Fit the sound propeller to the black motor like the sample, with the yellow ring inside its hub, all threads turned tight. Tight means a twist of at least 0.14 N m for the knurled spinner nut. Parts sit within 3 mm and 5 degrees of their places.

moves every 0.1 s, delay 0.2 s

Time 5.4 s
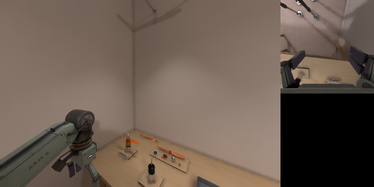C506 R447592332500600500412500548120e423568253 E529506

B520505504
B510502502
hold
hold
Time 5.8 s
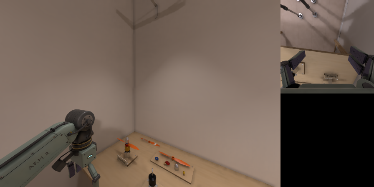C506 R447592332500600500412500548120e423568253 E529506

hold
hold
hold
hold
E499504
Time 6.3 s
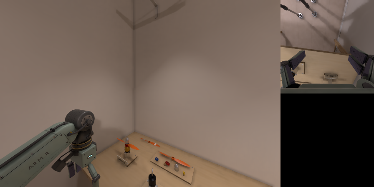C506 R447592332500600500412500548120e423568253 E529506

E492524
E482555
E471586
E466602
E468597
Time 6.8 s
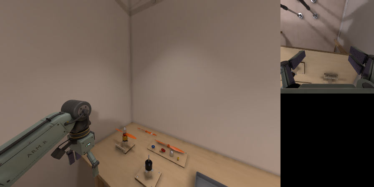C516 R441588329500600500409500542120e421564248 E525517

E477570
hold
hold
hold
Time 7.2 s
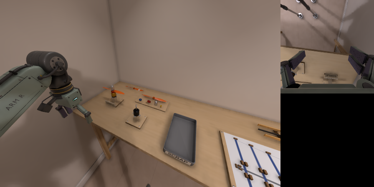C536 R430581323500600500405500532120e420557241 E519536

hold
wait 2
R501499501500500500460
R509497508499503500460e505483504
R519493516499506501460e510469510
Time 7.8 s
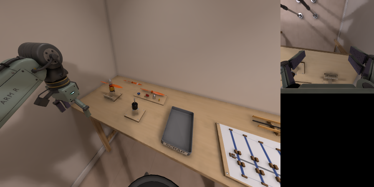C537 R430581322500600500405500531120e420557241 E518537

R530490524498509502460e510471523
R537488530498511502460e509479537
R540488533498512502460e507490547
R541489533498512502460
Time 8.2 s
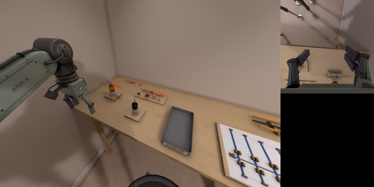C537 R439578331498600498409499541093e424545251 E518537

R541490534498512501463e512497552
R542491535498512501500e515499554
R542492534498511501500e519500553
R541493533497511501500e523498550
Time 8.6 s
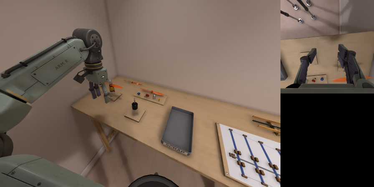C537 R457573345495600495418499557056e429543274 E518537

R542495535497512501500e529493547
R542497535498511501500e532490542
R543499535498511501500e535491540
R543501535498511501500e538493539
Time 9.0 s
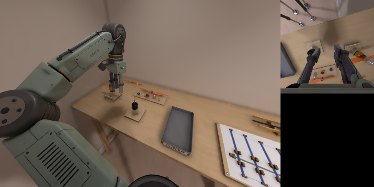C537 R475570360492599491429501570042e441541294 E518537

R542504535498511501500e540496537
R541507534498511501500e542499534
R540512534498511500500e542503533
R540518533498510500500e542509532
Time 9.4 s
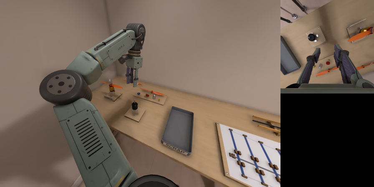C537 R493571375489599488441503581042e459539311 E518537

R536526530498509500500e537514528
R532534528498508500500e533519524
R524541522
R516544515501502500500
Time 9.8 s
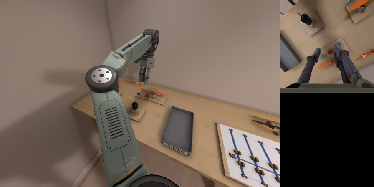C537 R510579389487598485453507588042e476545324 E518537

R507537508
R503527503
R500514501
hold
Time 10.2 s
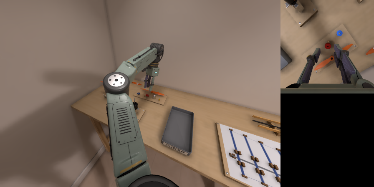C537 R516596394486598485456507590042e478553328 E518537

hold
hold
R498508498500500500492e495500498
R497516497e491503497
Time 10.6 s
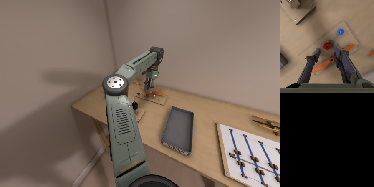C537 R516598394486598486456507590042e477554328 E518537

R497519497
R498517498
R498512498
R498508498
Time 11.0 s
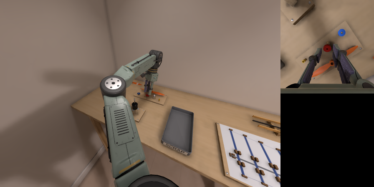C537 R515604393486598486456507590034e474556327 E518537

R499505499
R500502500
hold
R500499500501500500484
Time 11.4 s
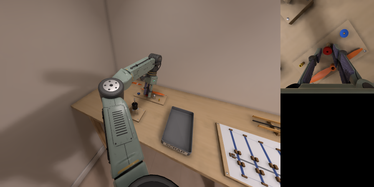C537 R515608393486598486456507589034e472557327 E518537

hold
hold
hold
hold
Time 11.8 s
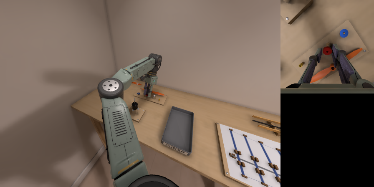C537 R515607393486598487456506590027e472557327 E518537

hold
hold
hold
hold
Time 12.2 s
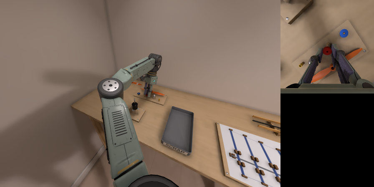C537 R515607393486598487456506590026e472557327 E518537

hold
R500488499
R498474497
R495461491501500498500e494480490
R491455485503499495500e483476483
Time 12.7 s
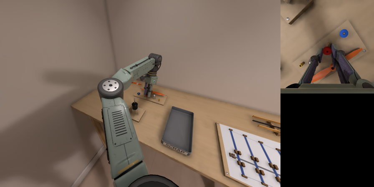C537 R515604392486598487456506590026e472555326 E518537

R487456477505499493500e469478474
R483459469505500491500e460482468
R480467463505500490500e454489462
R477473460506500489500e451495457
